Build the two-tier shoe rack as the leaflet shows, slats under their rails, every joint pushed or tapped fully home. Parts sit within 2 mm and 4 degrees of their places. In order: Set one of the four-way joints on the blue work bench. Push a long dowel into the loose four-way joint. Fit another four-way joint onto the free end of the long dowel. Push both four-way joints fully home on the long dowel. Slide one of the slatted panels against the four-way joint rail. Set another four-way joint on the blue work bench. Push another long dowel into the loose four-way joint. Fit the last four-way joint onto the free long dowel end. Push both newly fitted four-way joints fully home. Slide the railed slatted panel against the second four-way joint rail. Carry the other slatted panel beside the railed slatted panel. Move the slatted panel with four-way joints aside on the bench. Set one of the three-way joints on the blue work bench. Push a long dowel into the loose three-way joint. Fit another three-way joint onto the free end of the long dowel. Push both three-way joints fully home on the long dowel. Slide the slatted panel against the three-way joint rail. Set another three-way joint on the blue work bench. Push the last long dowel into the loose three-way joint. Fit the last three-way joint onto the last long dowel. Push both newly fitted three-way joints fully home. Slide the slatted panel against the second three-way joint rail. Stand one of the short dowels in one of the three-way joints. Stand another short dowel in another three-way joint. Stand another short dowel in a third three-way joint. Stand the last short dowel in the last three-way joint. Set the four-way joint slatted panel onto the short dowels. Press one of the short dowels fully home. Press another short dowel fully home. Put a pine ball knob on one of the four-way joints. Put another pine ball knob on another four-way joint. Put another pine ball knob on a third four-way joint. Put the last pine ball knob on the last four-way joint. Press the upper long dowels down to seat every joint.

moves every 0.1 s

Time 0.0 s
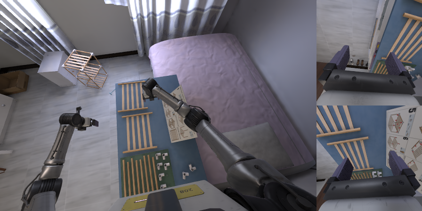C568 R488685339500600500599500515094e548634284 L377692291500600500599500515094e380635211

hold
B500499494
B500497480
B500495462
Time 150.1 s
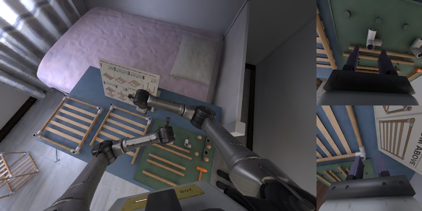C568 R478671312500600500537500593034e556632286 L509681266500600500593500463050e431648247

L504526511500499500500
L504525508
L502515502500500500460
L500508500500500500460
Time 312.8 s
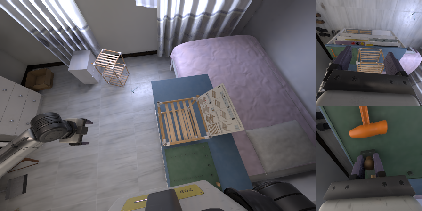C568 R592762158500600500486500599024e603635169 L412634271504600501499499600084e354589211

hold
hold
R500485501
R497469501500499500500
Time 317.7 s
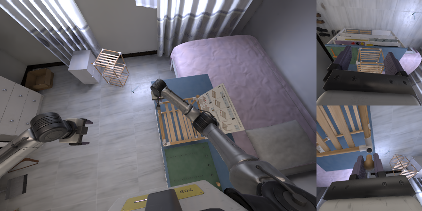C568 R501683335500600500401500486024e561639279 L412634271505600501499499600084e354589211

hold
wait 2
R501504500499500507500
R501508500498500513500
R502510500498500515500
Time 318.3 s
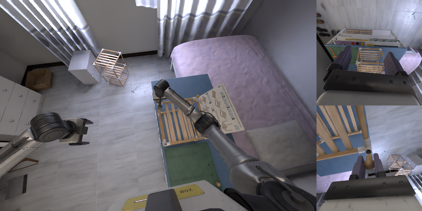C568 R501685335488599498402488486024e563640278 L412634271505600501499499600084e354589211

R501509500498500515500
R501509500497500516500
R501509500497500515500
R501508500499501509500
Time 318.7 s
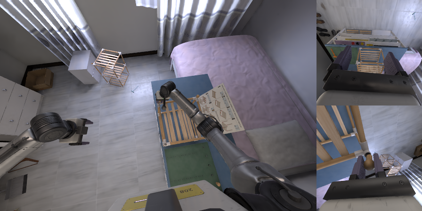C568 R502689335467594495407467487024e567643273 L412634271505600501499499600084e354589211

R500506500
R501504501500500500500
R502501502
R504501500
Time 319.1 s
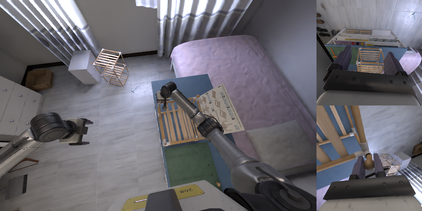C568 R502690335466594495407466487024e568644273 L412634271504600501499499600084e354589211

R504501498500500499500
R502502499501500494500
R500502501502500489500e490498505
R497501501502500486500
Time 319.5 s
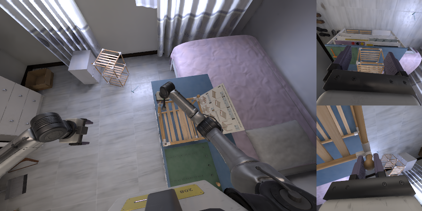C568 R503690335477597497404476487024e567643273 L412634271504600501499499600084e354589211

R496502500503500484500
R496502500503500483500
R497502499502500485500
R498501499502500490500
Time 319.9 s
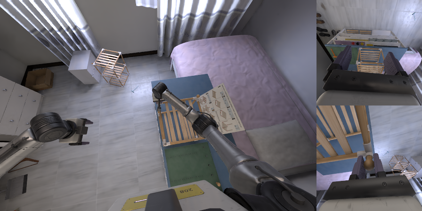C568 R501691335499600500401499486024e560641277 L412634271504600501499499600084e354589211

hold
R500500500
hold
R500501501
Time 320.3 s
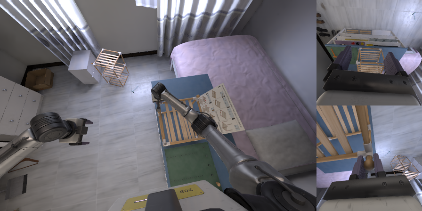C568 R501691335501600500401501486024e559640278 L412634271505600501499499600084e354589211

R500505500
R500509500
R500511500
R499511500
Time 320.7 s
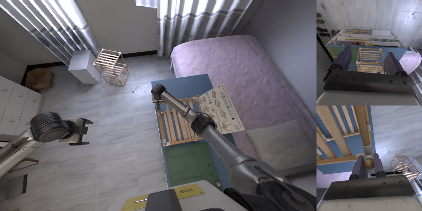C568 R501695335501600500401501486024e558641277 L412634271504600501499499600084e354589211

R499507500
hold
hold
hold
R500500499500500500500
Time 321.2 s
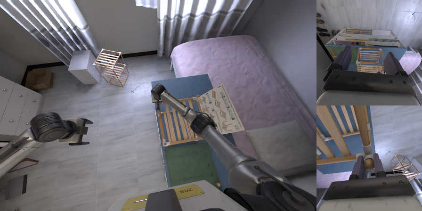C568 R501695335500600501401500486024e558641277 L412634271505600501499499600084e354589211

hold
hold
hold
R500501500500500500518
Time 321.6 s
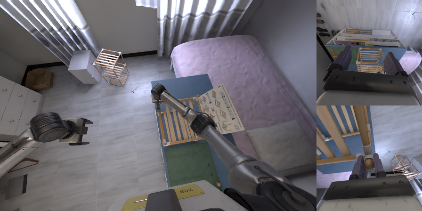C568 R501695335500600501401500486024e558640277 L412634271505600501499499600084e354589211

R501503499
R501505498499500500500
R501505498
hold
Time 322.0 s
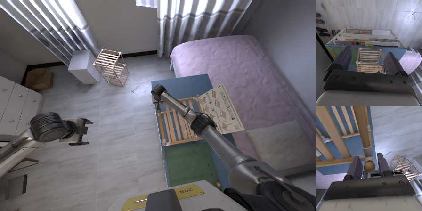C568 R501696335500600500401500486042e558641277 L412634271505600501499499600084e354589211

hold
hold
hold
R500487500
R500473500
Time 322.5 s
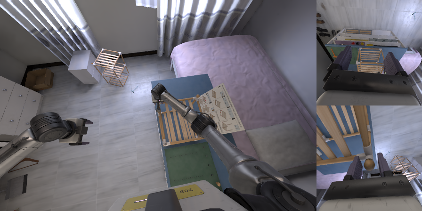C568 R501692335500600500401500486042e559641277 L412634271505600501499499600084e354589211

R501463501
R501462501
R500475500
hold
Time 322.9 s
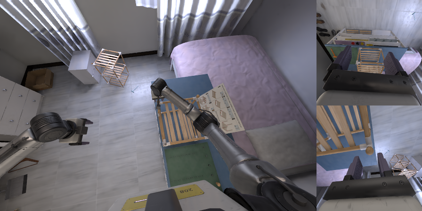C568 R501680335500600500401500486042e561639280 L412634271505600501499499600084e354589211

R500500499
hold
B500499500
B500492500
B499480499
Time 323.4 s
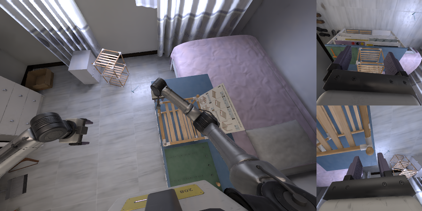C568 R501680335500600500401500486042e561639280 L412634271504600501499499600084e354589211

B499465498
B500453497
B499444496
B499440496
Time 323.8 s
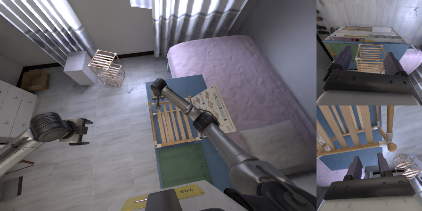C568 R501680335500600500401500486042e561639280 L412634271504600501499499600084e354589211

B500440497
B500444497
B499451497
B500462498
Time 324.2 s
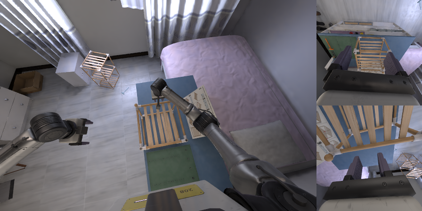C568 R501680335500600500401500486042e561639280 L412634271505600501499499600084e354589211

B501476499
B500490499
hold
hold
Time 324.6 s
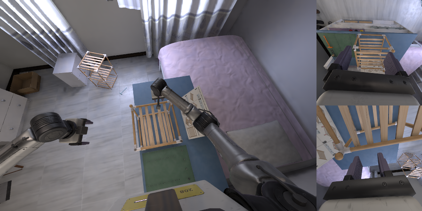C568 R501680335500600500401500486042e561639280 L412634271504600501499499600084e354589211

hold
hold
R500500500
hold
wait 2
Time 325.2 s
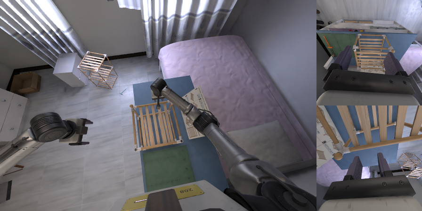C568 R501680335500600500401500486042e561638280 L412634271505600501499499600084e354589211

R509492480500500500508
R519484459
R526486446
R526489444e541513474
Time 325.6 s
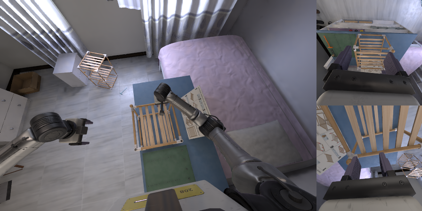C568 R507675321500600500401500486050e572643273 L412634271505600501499499600084e354589211

R526493443e549501484
R527497441e554491492
R528499441e548493485
R527501440499499500500
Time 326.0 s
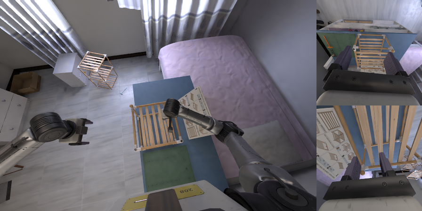C568 R518673296500600501401500486050e592642265 L412634271505600501499499600084e354589211

R527501439
R527501440
R527502441
R527504441e532497462
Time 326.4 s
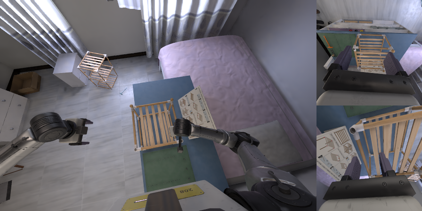C568 R529673270500600501401500485050e607642252 L412634271505600501499499600084e354589211

R527508442
R526514443
R525522446
R524528448
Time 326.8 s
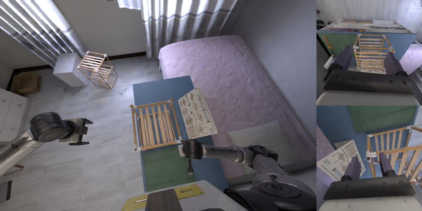C568 R539679246500600500401500486050e620638235 L412634271505600501499499600084e354589211

R522534451e523487459
R521538454e518488461
R521540454e515488468
R521540456500499500500
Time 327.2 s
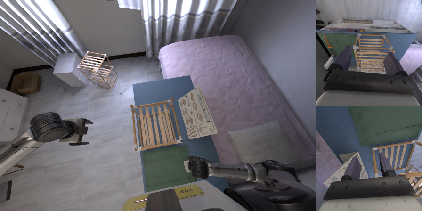C568 R548695225500600500401500486050e628633219 L412634271505600501499499600084e354589211

R520540456
R520541456
R520541455
R520540455
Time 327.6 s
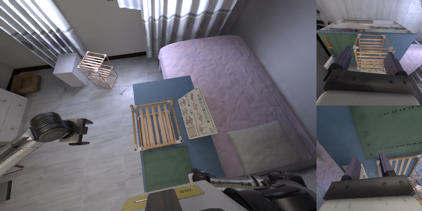C568 R556713206500600500401500485050e629631210 L412634271505600501499499600084e354589211

R520540456
R520540456
R520541456
R519540458
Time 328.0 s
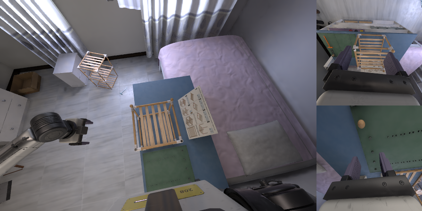C568 R564731187500600500401500484050e626632201 L412634271505600501499499600084e354589211

R517537464
R514533471500499500500
R509529481
R504524490
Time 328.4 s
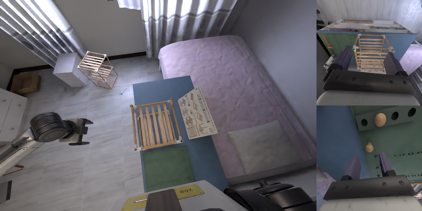C568 R570745174500600500401500484050e619637194 L412634271504600501499499600084e354589211

R501514497
R500505500
hold
hold
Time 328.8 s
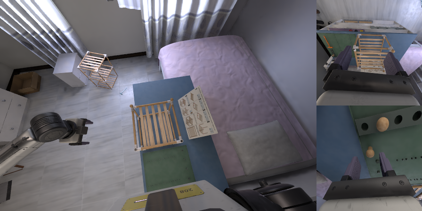C568 R570749173500600500401500484050e616638193 L412634271505600501499499600084e354589211

hold
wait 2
R500509501500500500494
R499519501
R497523502
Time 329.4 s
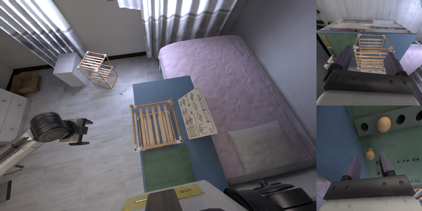C568 R570753173500600500401500484050e614641193 L412634271504600501499499600084e354589211

R498521501
R500517501
R500513500500500500460
R500508500500500500460
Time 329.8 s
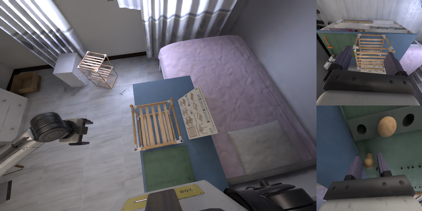C568 R570761173500600500401500484035e607645193 L412634271504600501499499600084e354589211

R500504500500500500465
hold
hold
R500486501
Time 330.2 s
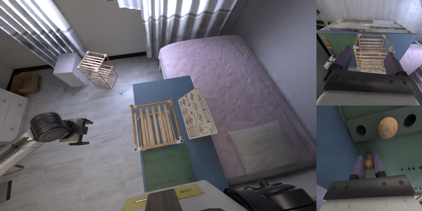C568 R570762173500600500401500484024e607645192 L412634271505600501499499600084e354589211

R500471502500502500500
R498459509500513500500
R493454519500525500500
R488454532500537500500
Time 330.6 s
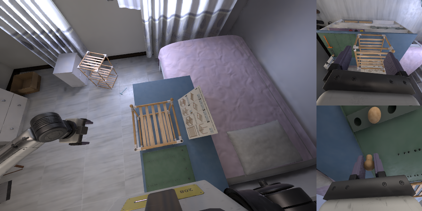C568 R568746178500600500400500502024e618637193 L412634271505600501499499600084e354589211

R485458541500545500500
R482461545500548500500
R481462547500549500500
R482462548500550500500
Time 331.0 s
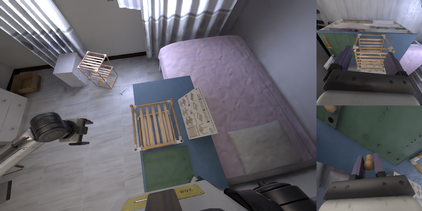C568 R562729196500600500424500565024e625631191 L412634271505600501499499600084e354589211

R482462548500549500500
R481462547500549500500e492502484
R481462547500549500500
R482462547500550500500
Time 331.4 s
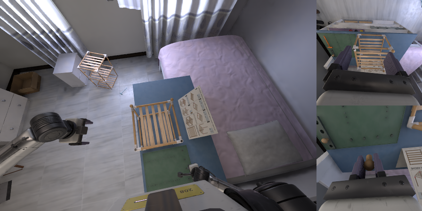C568 R554712216500600499485501599024e622631186 L412634271505600501499499600084e354589211

R482462548501549499500
R482462548500549499500
R481463548500549500500
R482463548500549500500
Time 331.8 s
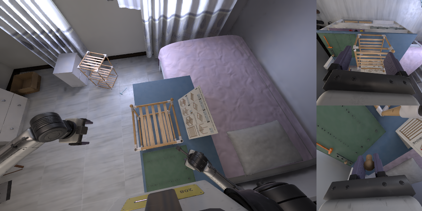C568 R547696237500600500555500584024e606641181 L412634271504600501499499600084e354589211

R482463546500548500500
R483467544500545499500e431531510
R485473539500539499500e435525516
R489487529500528500500
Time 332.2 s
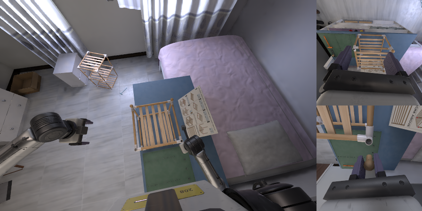C568 R541682256500600499595501532024e578653185 L412634271504600501499499600084e354589211

R493500519501518500500
R497504509501509499500
hold
hold
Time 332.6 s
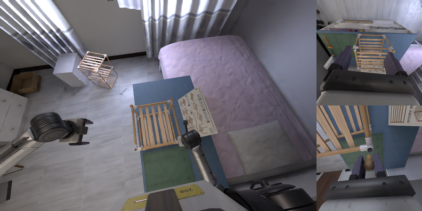C568 R539682261500600500599500515024e571656188 L412634271504600501499499600084e354589211

hold
hold
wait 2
R500504500501500494500
R500508501502500487500
